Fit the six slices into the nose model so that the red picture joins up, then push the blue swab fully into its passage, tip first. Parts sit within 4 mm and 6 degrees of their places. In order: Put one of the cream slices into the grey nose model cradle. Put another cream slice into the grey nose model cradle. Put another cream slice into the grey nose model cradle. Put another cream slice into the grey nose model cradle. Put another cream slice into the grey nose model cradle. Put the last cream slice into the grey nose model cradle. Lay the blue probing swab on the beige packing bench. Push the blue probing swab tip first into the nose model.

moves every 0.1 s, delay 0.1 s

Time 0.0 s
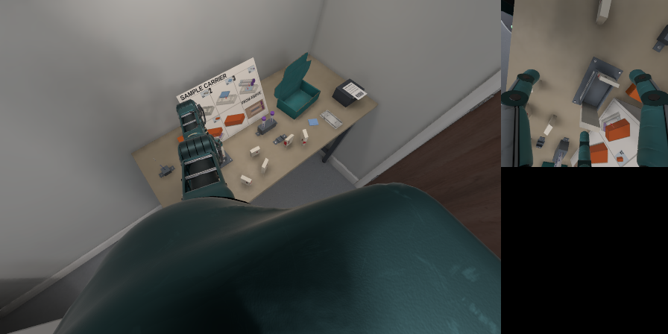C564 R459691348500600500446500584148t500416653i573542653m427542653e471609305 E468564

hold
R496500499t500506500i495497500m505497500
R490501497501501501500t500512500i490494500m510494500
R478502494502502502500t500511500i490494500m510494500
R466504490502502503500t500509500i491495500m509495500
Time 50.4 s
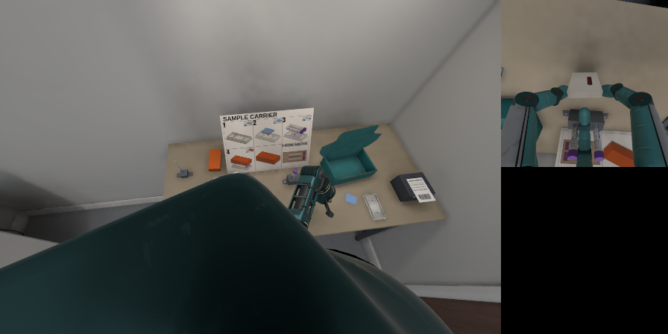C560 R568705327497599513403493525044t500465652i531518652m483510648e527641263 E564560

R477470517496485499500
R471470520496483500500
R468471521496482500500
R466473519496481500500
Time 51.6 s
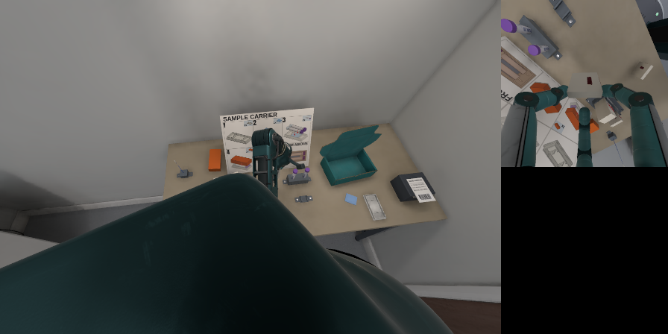C560 R520678345493600498414493449044t500465652i531518652m483510648e512637273 E564560

R447496508501481503500
R447496505501481503500
R448496503502481503500
R449496500502481503500
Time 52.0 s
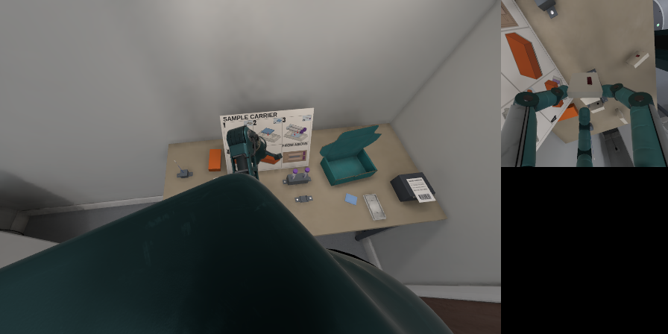C560 R497677347490600498432492427044t500465652i531518652m483510648e505637274 E564560

R450496499502482503500
R452498497503482502500
R456502496503483502500
R466510496502487502500
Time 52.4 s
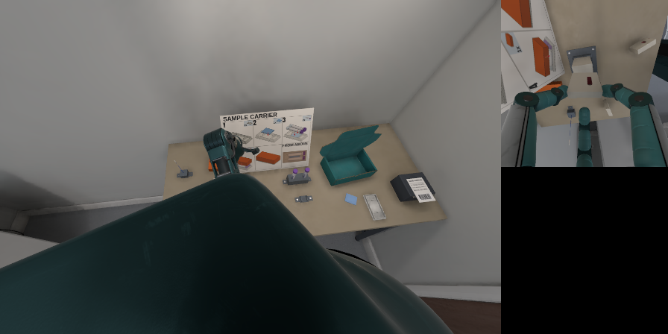C560 R477676346488599498453493412044t500465652i531518652m483510648e499636273 E564560

R476518497501491502500
R488526498501495502500
R496530499
R500524499
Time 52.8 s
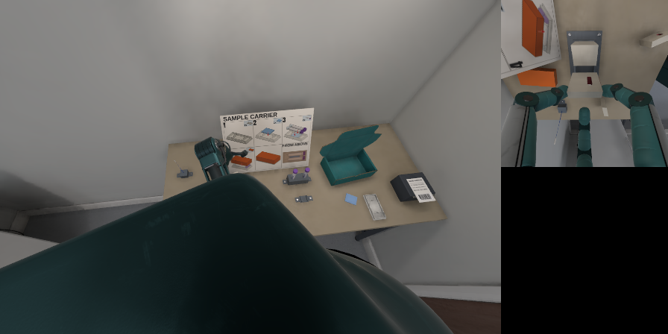C560 R470684345487599498461493408044t500465652i531518652m483510648e498637271 E564560

R501514500500500500500
R501507500
R500503500
R500501500
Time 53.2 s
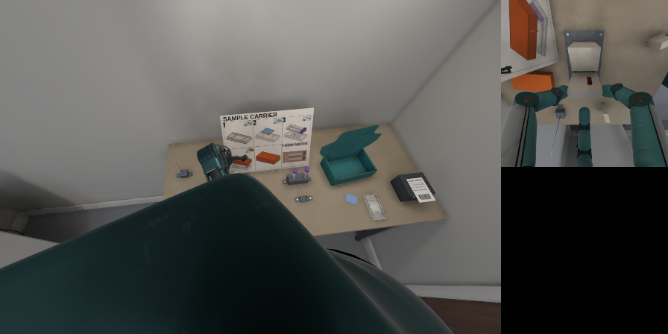C560 R470690345486599498461493408044t500465652i531518652m483510648e498638270 E564560

hold
hold
R501505500
R501511500
R501517500500500499500
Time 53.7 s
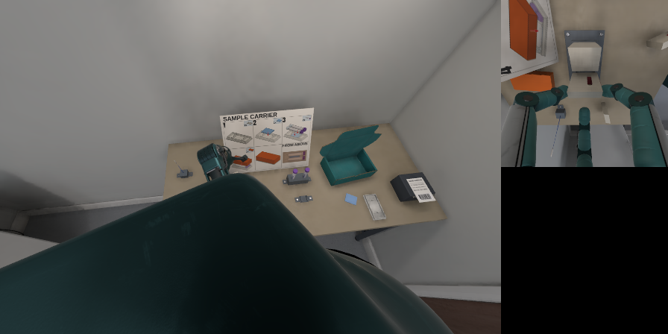C560 R471692345486599498461493408044t500465652i531518652m483510648e498638270 E564560

R501520500501501498500
R501520500
R501518500
R502514500
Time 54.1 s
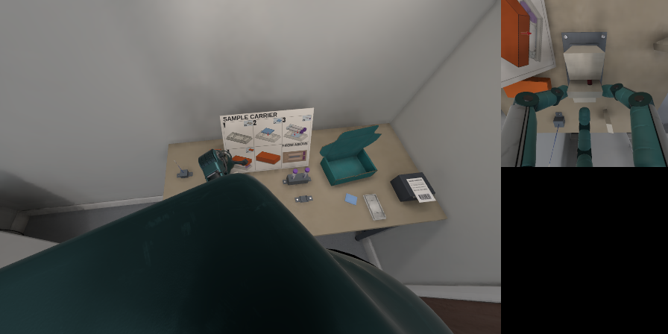C560 R471700345488599499460494408044t500465652i531518652m483510648e498637270 E564560

R502510500
R502507500
R502506500
hold
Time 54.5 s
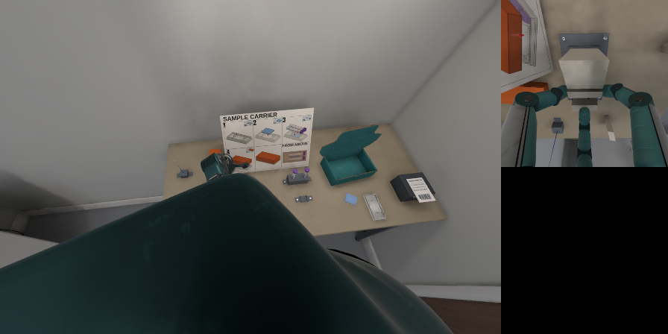C560 R472704345488599499460494408044t500465652i531518652m483510648e498637270 E564560

R501502500500500499500
R501501499
hold
hold
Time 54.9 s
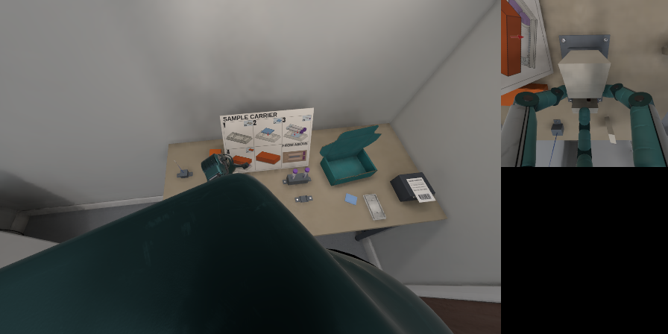C560 R472705345489599499460495408043t500465652i531518652m483510648e498637270 E564560

hold
Rt500506499i492496498
Rt500501500i499500500
Rt500499500i501500500m499501500
R501501500t500499500i501501500m498501500
Rt500498500i502501500m497502500
Rt500498500i502501500
Rt500494500i505503500m488507503
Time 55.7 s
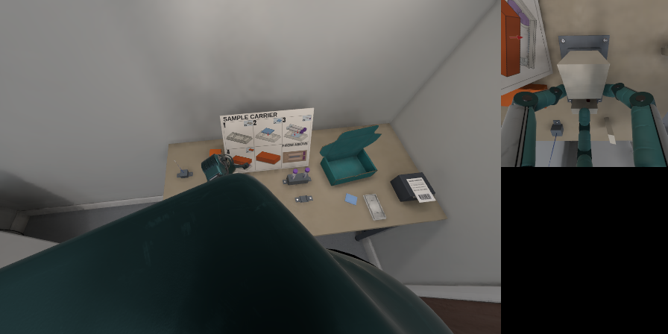C560 R472705345489599499460495408048t500463653i533519652m481511648e498637270 E564560

Rm486508503
Rt500497500i502501500m487508503
Rt500501500i499500500
Rt500501500m496502501
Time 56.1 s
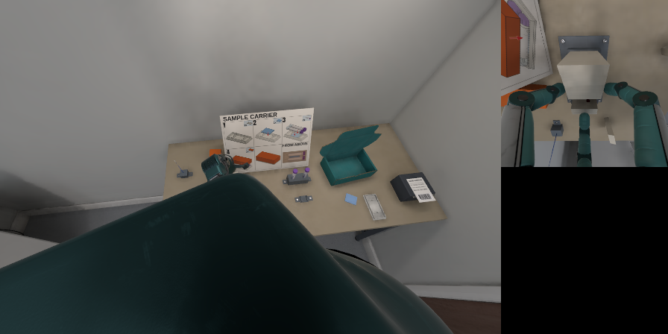C560 R472705345489599499460495408065t500458653i537521652m468519651e498637270 E564560

Rm498501501
Rm498501501
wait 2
R500496500
R499490500t500497500i502501500m498501500
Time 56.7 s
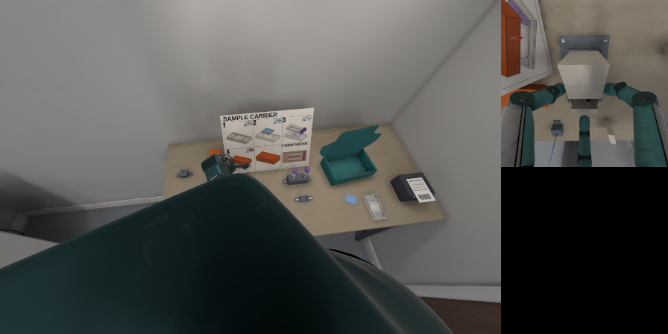C560 R472704345489599499460495408066t500459653i536521652m464521653e498637270 E564560

R496483499500503501500t500494500i505503500m495503500
R492479499499506502500
R487479498499511503500
R481482497499515504500
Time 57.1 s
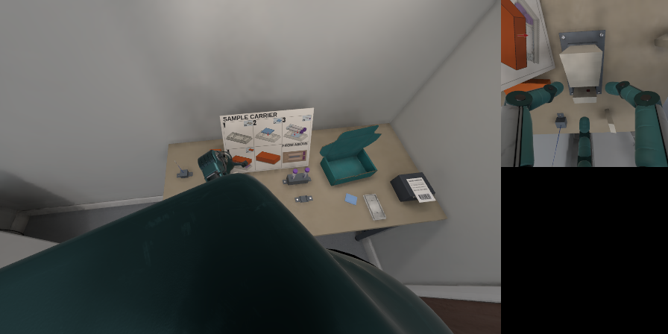C560 R470698345487599499455493411076t500453653i540523652m460523653e498637270 E564560

R478487495499518504500
R477491493498518504500
R477495492499518505500
R477497492499519505500
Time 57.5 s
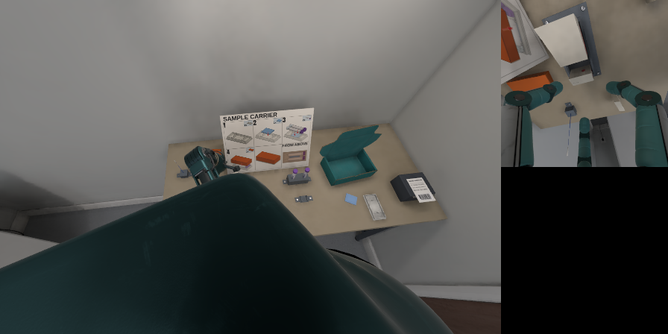C560 R460692342480598503432488427077t500453653i541523652m460523653e493636271 E564560

R477499491499519505500
R477500490500518505500
R478502489500518505500
R478503488500519505500
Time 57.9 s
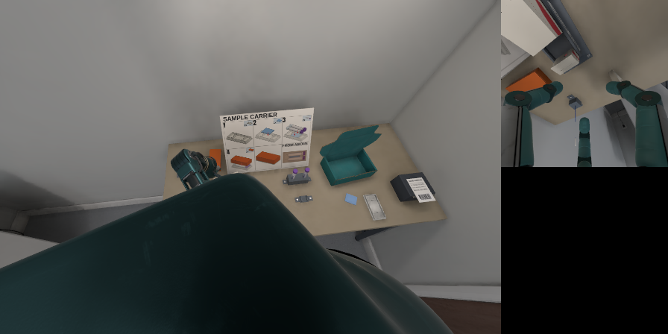C560 R450692338475596509416483448077t500453653i541523652m460523653e488634270 E564560

R478505488500519505500
R479506487500519505500
R480508486500518505500
R480510486500518504500
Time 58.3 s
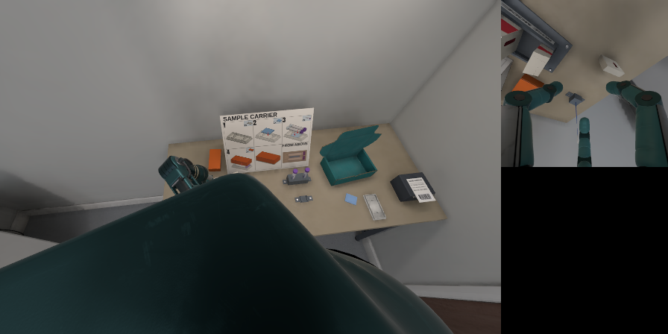C560 R441695333471594517407476473077t500453653i541523652m460523653e484634269 E564560

R481511485500518504500
R482512485501519505500
R484513485501518505500
R487513486501516504500
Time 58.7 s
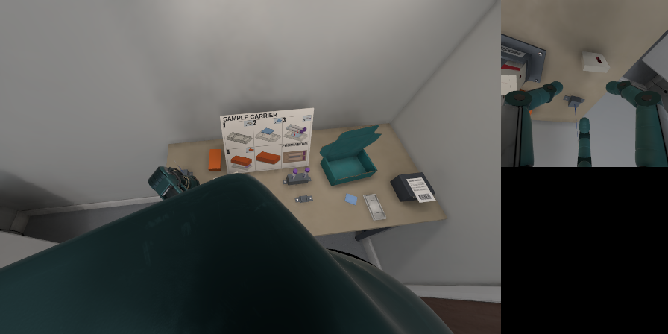C560 R434699328471592525404471495077t500453653i541523652m460523653e481633267 E564560

R491509489501512503500
R495506494501507502500
R497504497500503501500
hold
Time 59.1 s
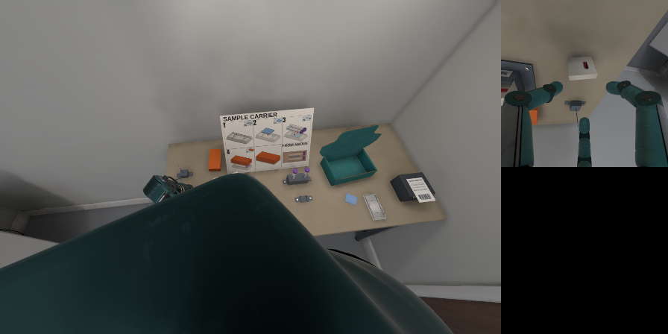C560 R431703324472591530406468510077t500453653i541523652m460523653e479633265 E564560

R499500500500501500500
hold
hold
hold
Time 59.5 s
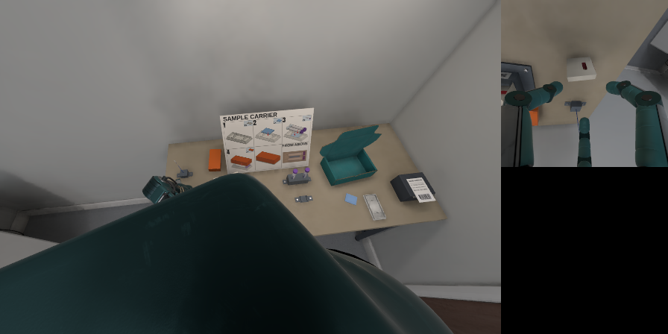C560 R430703324472591531406468510077t500453653i541523652m460523653e479633265 E564560

R501503500
R500507500500500501500
R500513500
R500516500t500503500i498499500m503499500
R500517499t500509500i493496500m507496500
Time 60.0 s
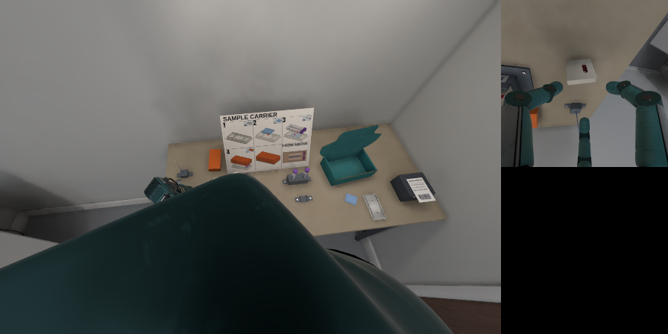C560 R430707324471591531406467510077t500453653i541523652m460523653e478632266 E564560

R500516499t500512500i490494500m511494500
R500512499t500512500i490494500m511494500
R500507500t500502499i498499499m503498499
R500504500t500505498i494496498m506497498
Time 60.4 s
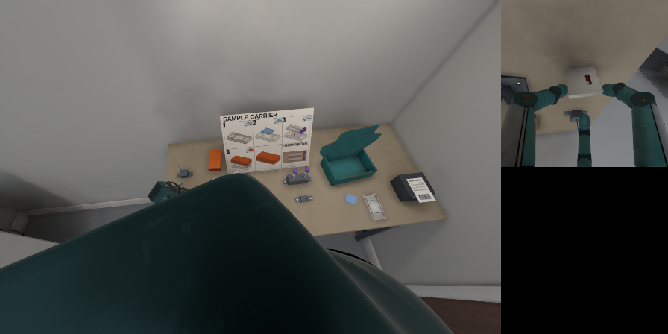C560 R430713324471591531406467510056t500464653i533519653m470517653e476630267 E564560

Rt500508497i488493496m509495496
Rt500511497i485492496m512493496
hold
R501499500t500511497i485492496
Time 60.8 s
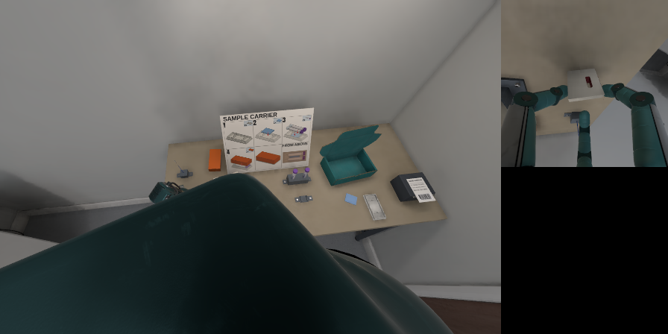C560 R430714324471591531406467510047t500465652i532518652m479512649e476630268 E564560

R501495500
R500490501t500512497
R501483503500497500500
R503478505499494500500
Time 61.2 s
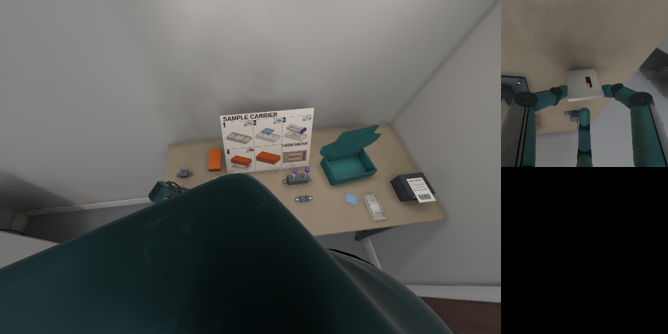C560 R430711324471591530406467510045t500465652i531518652m482510648e478632266 E564560

R505477508499489500500
R507479511499485500500
R510481514498483500500
R512482514498482500500
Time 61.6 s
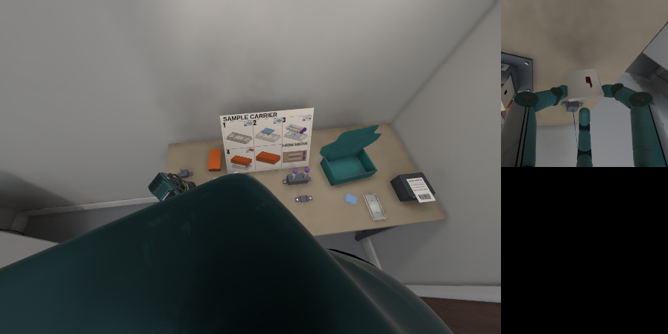C560 R432703327467591525406467497045t500465652i531518652m482510648e481633267 E564560

R514483514499481501500
R515485514499481501500
R516485514500481501500
R516484514500481500500
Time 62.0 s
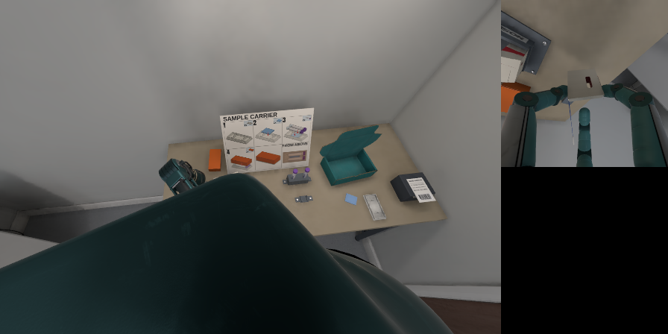C560 R438695333461591511411466470045t500465652i531518652m482510648e487634270 E564560

R518484513500481500500
R518484513500481501500
R519485512500481501500
R520486511501481500500
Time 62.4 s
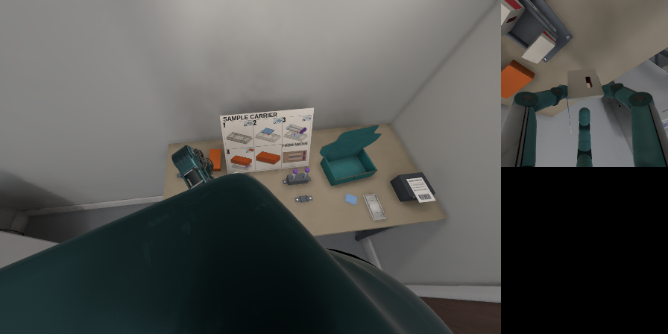C560 R446688338458591500423465446045t500465652i531518652m482510648e491634273 E564560

R521490510502482500500
R522495509502482500500
R524502507502481500500
R525506507502481501500
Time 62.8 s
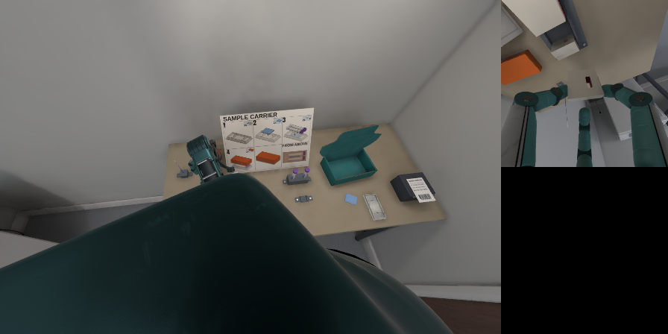C560 R455685342460591491440466427045t500465652i531518652m482510648e496634276 E564560

R526511506503483501500
R524512505504485501500
R518510502503489500500
R511506501502493500500
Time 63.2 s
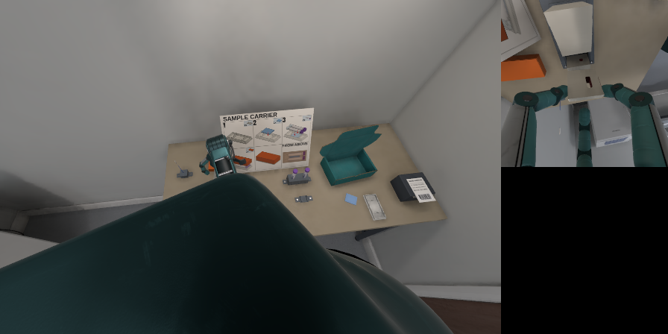C560 R465689345461591485460469414045t500465652i531518652m482510648e501635275 E564560

R506503500501496500500
R503502500
hold
hold
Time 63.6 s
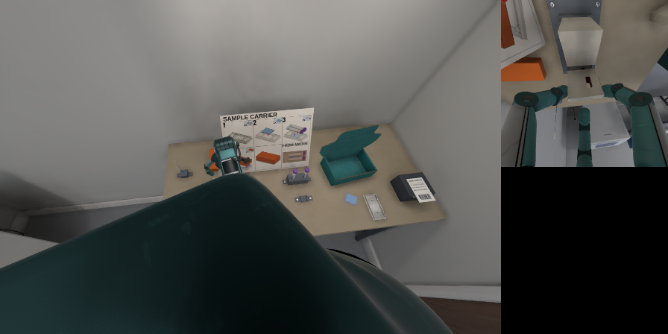C560 R467691345462591484465470411045t500465652i531518652m482510648e502635275 E564560

hold
R501505500500500502500
R503511500499500505500
R505517500499501509500
R507519502499501510500
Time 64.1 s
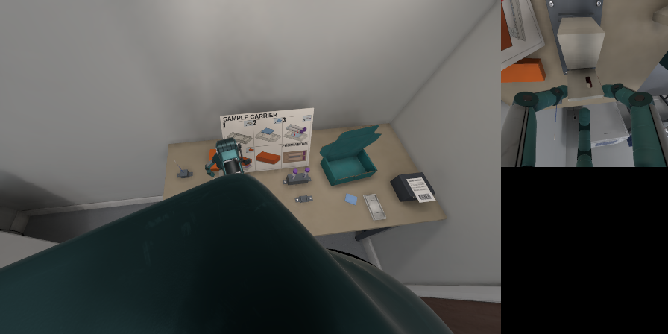C560 R468694345458589483466467412045t500465652i531518652m482510648e504636275 E564560

R506520501498501510500
R505518502499501508500
R503514501500501505500
R502510500
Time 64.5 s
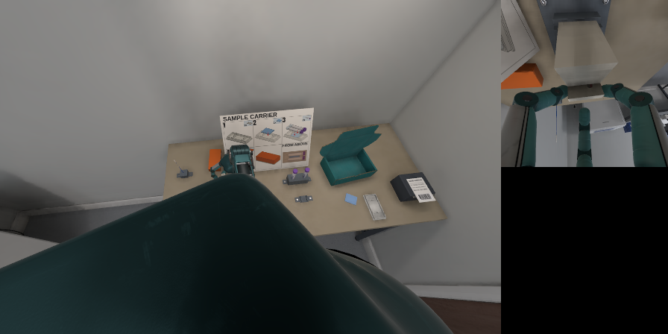C560 R469701346446583482470461413045t500465652i532518652m482510648e507635277 E564560

R503508499
R504506499
R504504500
R504503500
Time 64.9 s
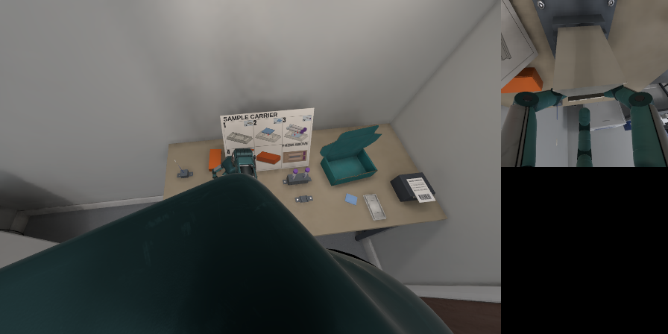C560 R470704346445582483470461413044t500465652i531518652m482510648e507635277 E564560

hold
hold
hold
R501500500500500500500
hold
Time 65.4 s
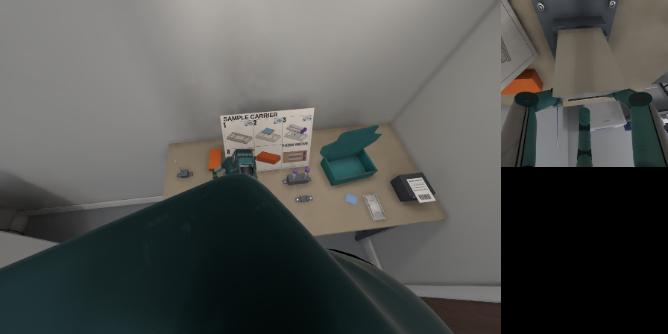C560 R470705346445582483470461413045t500465652i531518652m482510648e507635277 E564560

hold
hold
R500500500500500500500
hold
hold
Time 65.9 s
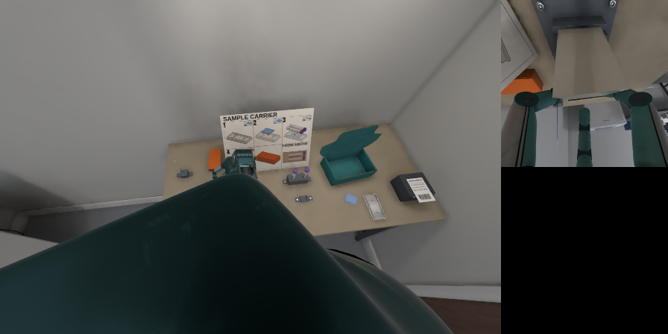C560 R470705346445582483470461413045t500465652i532518652m482510648e507635277 E564560

hold
R501500500t500508498i490494497
R503499500500500499500t500502499i497498499
R504499500t500499500i501500500m499500500
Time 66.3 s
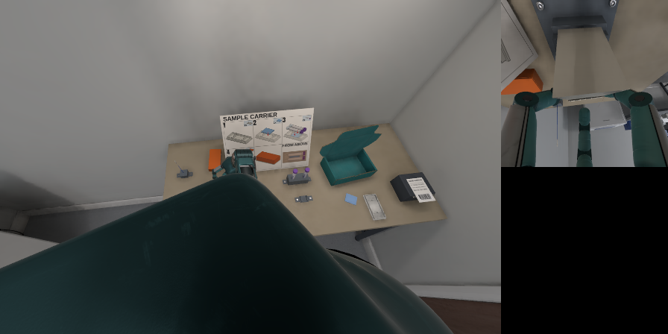C560 R470705346445582483470461413045t500465652i532518652m482510648e507635277 E564560

R504500500500499499500t500499500i501501500m498501500
Rt500498500i502501500
Rt500498500i502501500m497502500
Rt500495500i504503500m492505502
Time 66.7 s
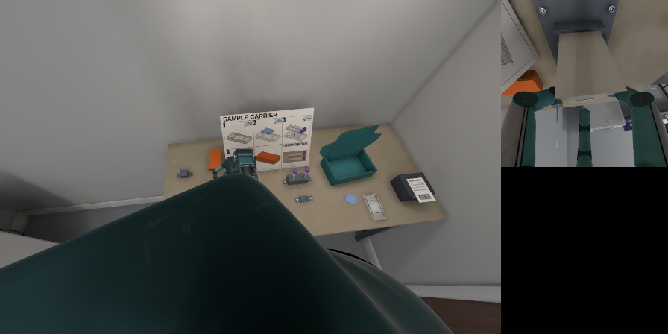C560 R471705346446582482470461413050t500462652i534520653m480511648e507635277 E564560

Rm487507503
Rt500498500i502501500m488507503
Ri499500500m491505502
Rm495503502
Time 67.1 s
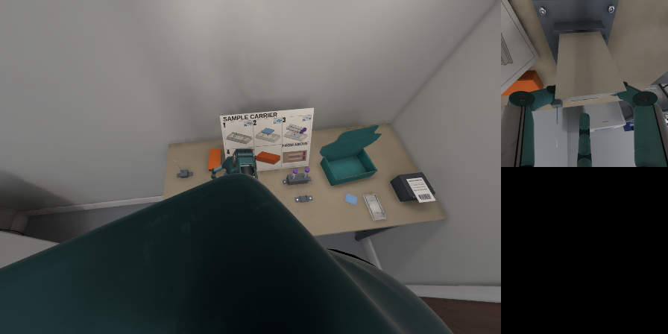C560 R471705346446582482470461413064t500459652i537521652m468519651e507635277 E564560

Rm497502501
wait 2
R500495500
R501489500t500497500i502501500m497502500
R504479500500499499500t500494500i505503500m494503500
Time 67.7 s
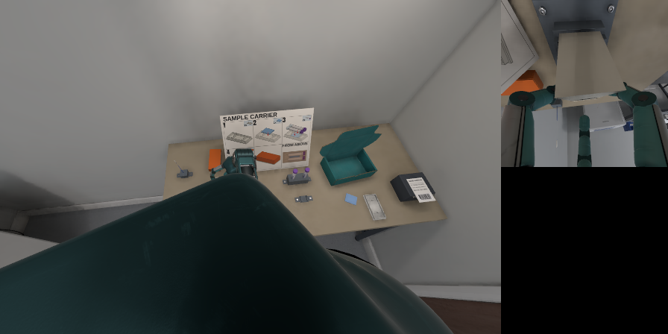C560 R471704346446582482470461413066t500459652i536521652m465520652e507635276 E564560

R509470499501498498500
R516461498503497497500
R522456495504496497500
R526453493504495497500
